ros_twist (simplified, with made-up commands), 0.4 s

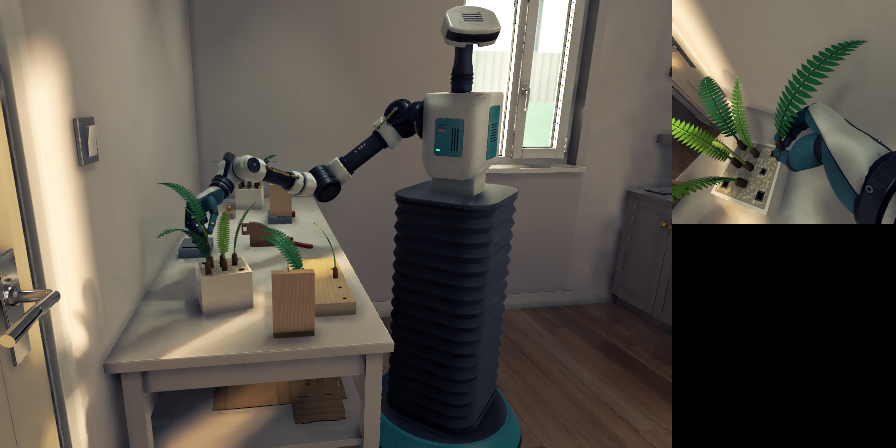R 632 -439 938, 37 59 -71, 83 -56 -3, 7, tips 15 35 124, 24 58 125, 6 57 125, -10 42 56, -22 41 51. Base. Camera 1382 513 1269, -79 -56 -26, -58 82 1

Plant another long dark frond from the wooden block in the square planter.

twist: {linear: {x: 0.019, y: 0.004, z: -0.010}, angular: {x: 0.00, y: -0.04, z: 0.04}}
gripper: {position: 0.000}
thumb: {thumb_x: 0.000, thumb_y: 0.000, thumb_z: 0.000}
index: {index_x: 0.000, index_y: 0.000, index_z: 0.000}
middle: {middle_x: 0.000, middle_y: 0.000, middle_z: 0.000}
ring: {ring_x: 0.000, ring_y: 0.000, ring_z: 0.000}
little: {little_x: 0.000, little_y: 0.000, little_z: 0.000}
cmd_vel: {linear: {x: 0.000, y: 0.000}, angular: {z: 0.000}}
